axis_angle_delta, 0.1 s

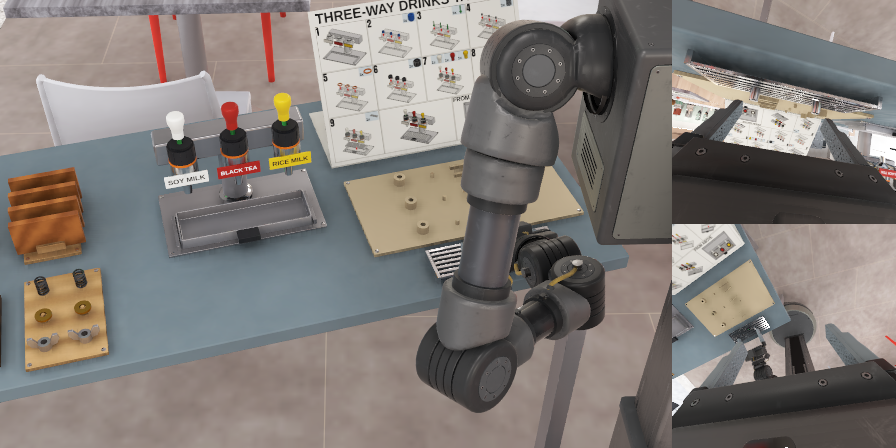R 457 -6 448, 0 0 -100, 0 -100 0, 110. L 307 220 44, 81 22 -54, -26 96 0, 110. Base. Camera -840 465 1131, 74 2 -67, 0 -100 -3

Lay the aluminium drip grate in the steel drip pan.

right position: 0.0 -0.1 0.0
left position: 0.9 0.1 -1.3; rotation: 0.13 -0.96 -0.24 2.1
base: 0.0 0.0 0.0
